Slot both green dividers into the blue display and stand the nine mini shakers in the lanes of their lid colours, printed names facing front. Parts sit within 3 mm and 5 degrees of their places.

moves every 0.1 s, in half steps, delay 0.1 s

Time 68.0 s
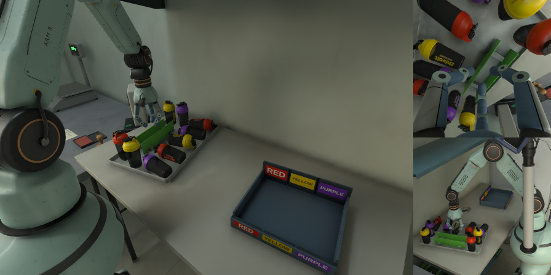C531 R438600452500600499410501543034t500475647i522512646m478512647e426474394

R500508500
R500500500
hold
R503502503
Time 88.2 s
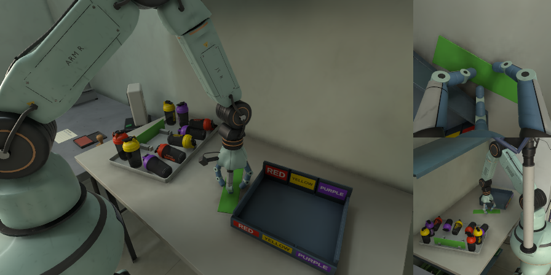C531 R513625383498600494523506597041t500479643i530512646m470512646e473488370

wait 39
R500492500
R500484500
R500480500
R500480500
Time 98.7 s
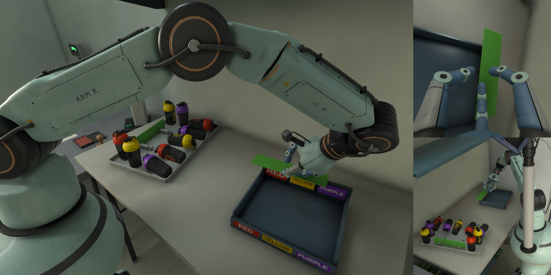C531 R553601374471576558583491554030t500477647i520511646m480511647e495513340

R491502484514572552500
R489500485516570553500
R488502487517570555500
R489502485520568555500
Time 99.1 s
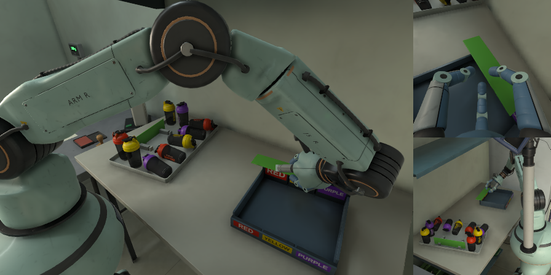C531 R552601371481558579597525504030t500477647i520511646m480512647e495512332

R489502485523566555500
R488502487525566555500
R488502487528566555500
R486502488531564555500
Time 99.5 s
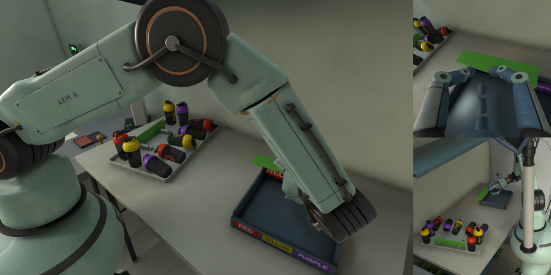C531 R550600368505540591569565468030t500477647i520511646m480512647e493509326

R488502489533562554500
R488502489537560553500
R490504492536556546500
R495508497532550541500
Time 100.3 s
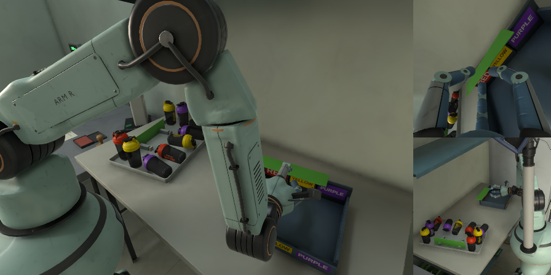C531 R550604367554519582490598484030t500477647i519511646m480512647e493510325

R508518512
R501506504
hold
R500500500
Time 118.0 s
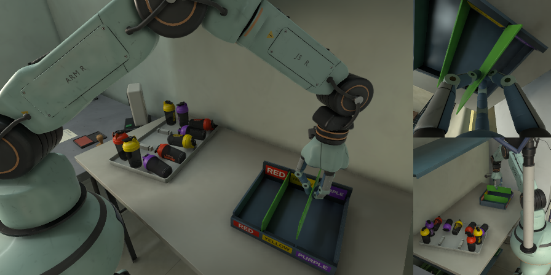C531 R561603351496600497582501443000t500490646i506503646m495503646e487499348

R501532501
R500532500
R500530500
R500530500
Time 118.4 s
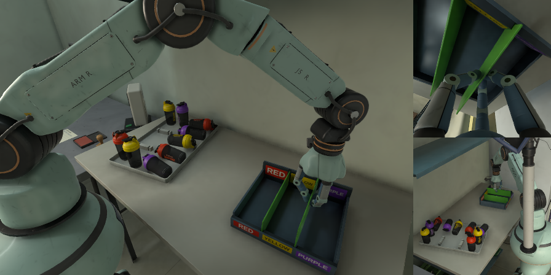C531 R561610352496600497582501443000t500490646i506503646m495503646e490502349

R500526500
R499516501
hold
hold
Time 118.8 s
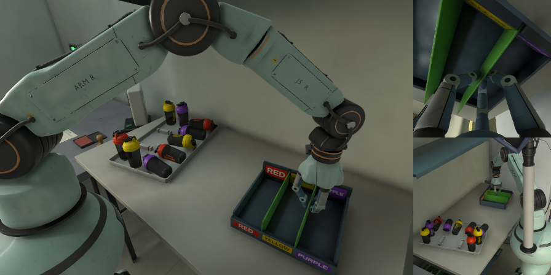C531 R561615352496600497582501443000t500490646i505504646m495504646e491505349

R500502500t500514492i483490487m517489487
Rt500505498i494496497m506496497
Rt500499500i501500500m499500500
R500498500t500497500i502501500m497501500
R500490500t500495499i504502499m496502499
R500474500t500483500i515508500m484508500
R500448500t500473500i528515499m471515499
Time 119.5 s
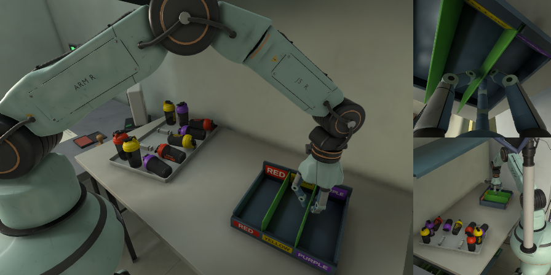C531 R561614352496600497582501443006t500487646i508506646m492506646e491505349

R499426501t500471500i530516500m470516500
R488410511i520512500m480511500
R475406526i510506500
R452428551t500498500
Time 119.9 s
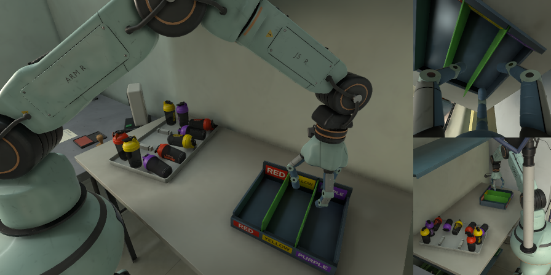C531 R560599353496600497582501443069t500456646i537521646m463521646e486496349

R432458571
R422482584
R417494588
R415500588
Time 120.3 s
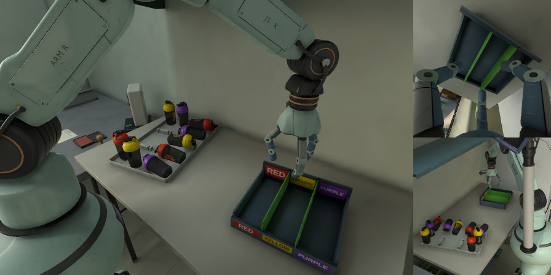C531 R547588367497600496582501443075t500454646i540523646m461523646e474484355

R413500589
R415500590
R416500589
R416500589
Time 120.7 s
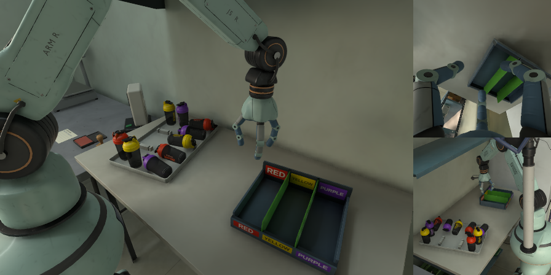C531 R528588386497600496582501443075t500454646i540523646m461523646e463477364

R415500588
R415500588
R415498590
R416500589
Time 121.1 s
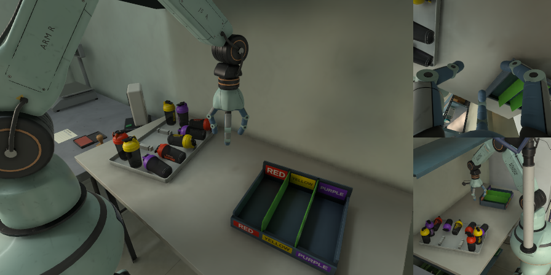C531 R509588406497600496582501443075t500454646i540523646m461523646e454473371

R416500589
R415500590
R415500590
R416500589
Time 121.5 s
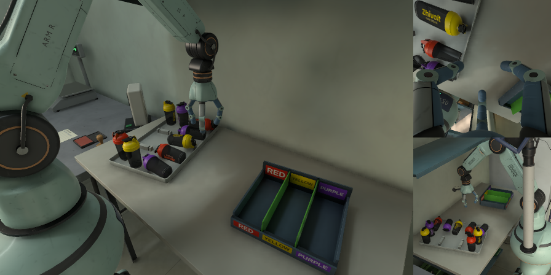C531 R490588426497600496582501443075t500454646i540523646m461523646e446472379

R416500589
R416500589
R415502590
R419500592
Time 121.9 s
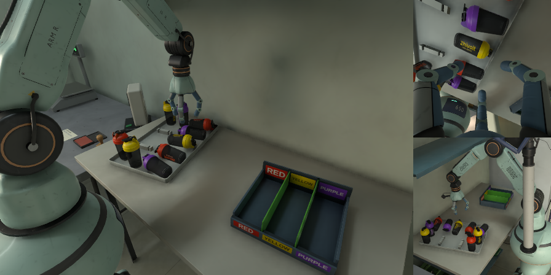C531 R472588445496600496582501443075t500454646i540523646m461523646e439474387

R421500595
R428500600
R434502603
R452502608
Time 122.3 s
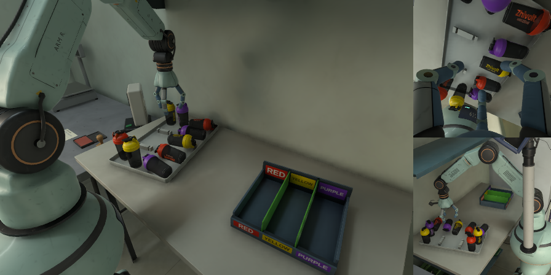C531 R454588466496600496582501443075t500454646i540523646m461523646e433480399

R471502612
R490502606
R504502594
R507502577501500499500
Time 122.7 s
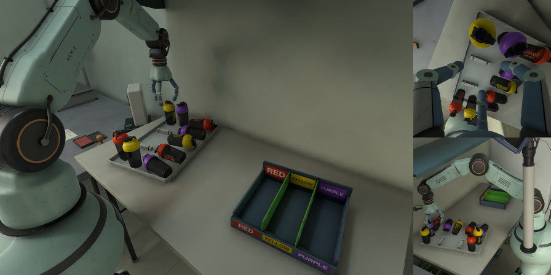C531 R447588489496600496582501443075t500454646i540523646m461523646e430495413

R505506560503500497500
R504518540506500495500
R502526523507500493500
R501518510506500495500
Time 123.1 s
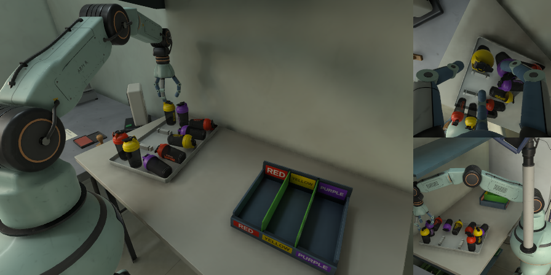C531 R448590503498600497582500443075t500454646i540523646m461523646e430510422

R500506503
hold
R500500500
R500504500t500505500i496497500m504498500
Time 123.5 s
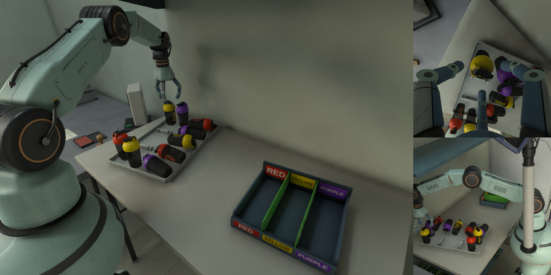C531 R448593504500600500582500443075t500454646i540523646m461523646e430510422

R499528499
R497550497t500505500i496498500m504498500
R499556499t500505500i496498500m504498500
R500548500t500505500i496498500m504498500
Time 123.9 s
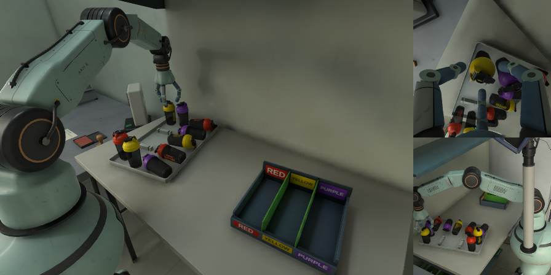C531 R448598504500600499582500443067t500459646i537521646m464521646e430512423

R500526500t500505500i496498500m504498500
R500508500t500505500i496498500m504498500
Rt500505500i496498500m504498500
Rt500504500i496498500m504498500
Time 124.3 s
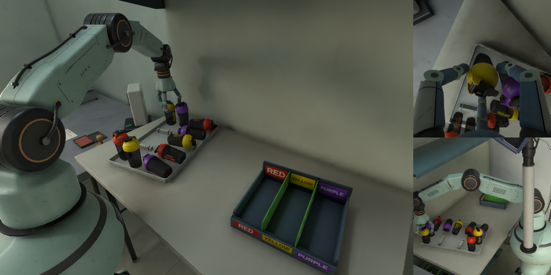C531 R448605504500600500582500443057t500465646i532519647m468519646e430514424

Rt500502499i497498499m502498499
Rt500506498i492495497m508495497
Rt500510497i487492496m513492496
Rt500511497i486492496m514492496
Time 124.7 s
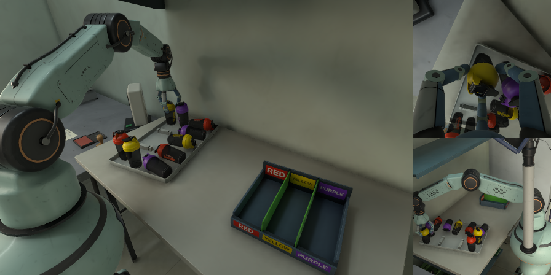C531 R448605504500600500582500443053t500467646i531518646m469518646e430514424

R500496500
R499470499
R496442493500502500500
R483420475500506500500
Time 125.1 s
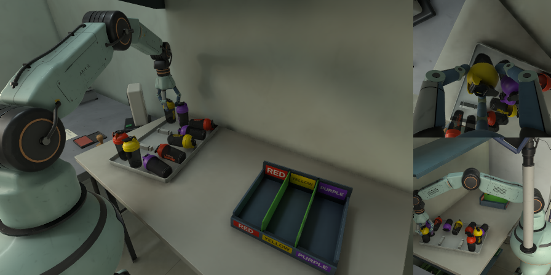C531 R448601504500600500582500443052t500467646i530517646m470517646e430513423

R468416456500512500500
R457436437500516500500
R454466428500520500500
R469484436499518501500
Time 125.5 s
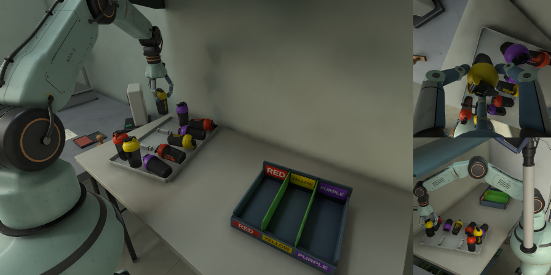C531 R440586493500600500576500435052t500467646i530517646m470517646e426495414

R491494451499516501500
R521500476499518501500
R540502491499520501500
R530502476499522501500
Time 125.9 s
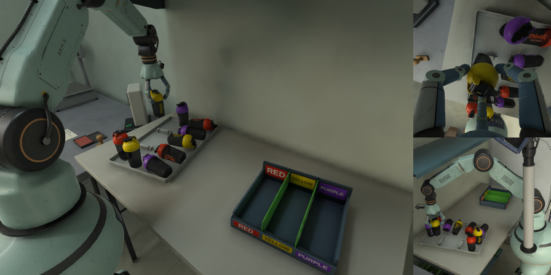C531 R441584484500600500566500425052t500467646i530517646m470517646e425486407

R517500447499524499500
R524496422500526497500
R542498406500528500500
R567498407499530501500
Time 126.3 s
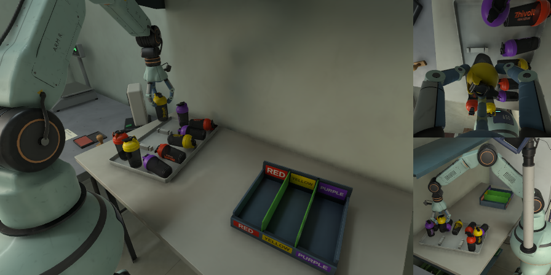C531 R447585472500600500551500414052t500467646i530517646m470517646e428480400

R587500414499528501500
R594500416500528500500
R592500417499528499500
R592498417499528499500
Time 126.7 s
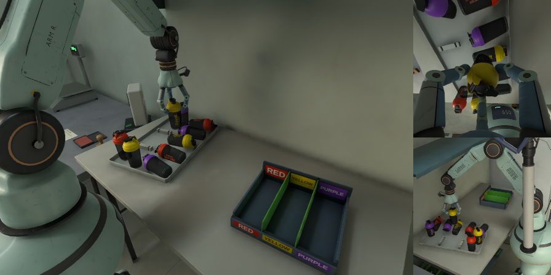C531 R465585452499600500531501405052t500467646i530517646m470517646e434473389

R592500417499528499500
R594500419499528499500
R594500419499528499500
R594500419499528499500
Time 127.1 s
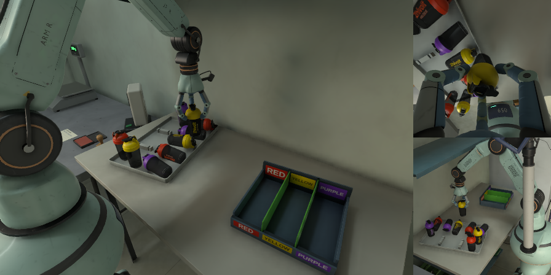C531 R486585434500600500510500401052t500467646i530517646m470517646e441471381

R594500416499528499500
R592500417499526499500
R594500419499526499500
R592500420499528499500i488492496
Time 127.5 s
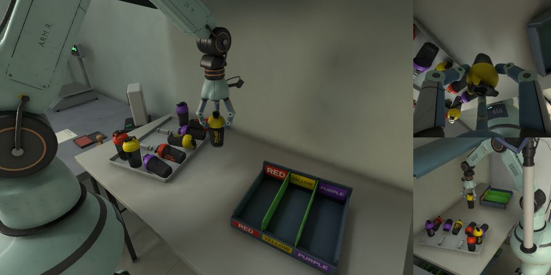C531 R506585416500600500489500401052t500467646i530517646m470517646e449471374

R594500419499528499500
R595500417500528500500
R595500417500528500500
R592500417499528499500
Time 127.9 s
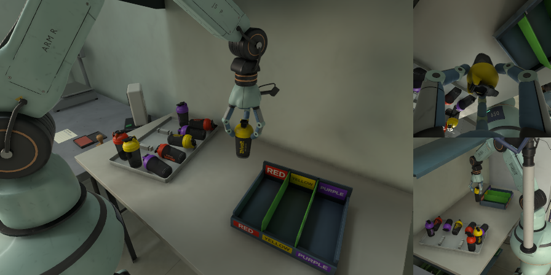C531 R526585398499600501468500405052t500467646i530517646m470517646e459475367

R592500417499528499500
R594500419499528499500
R592502420499528499500
R580510431499524499500
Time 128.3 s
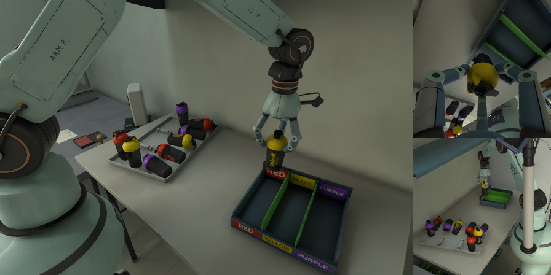C531 R547585380499600500449500414052t500467646i530517646m470517646e471482361

R564520442499518499500
R540542464499512499500
R518560484499506499500
R504560496
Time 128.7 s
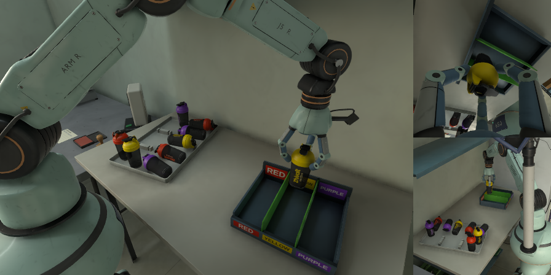C531 R559591369499600500439500421052t500467646i530517646m470517646e481491356

R500546500
R499526501
hold
R500500500
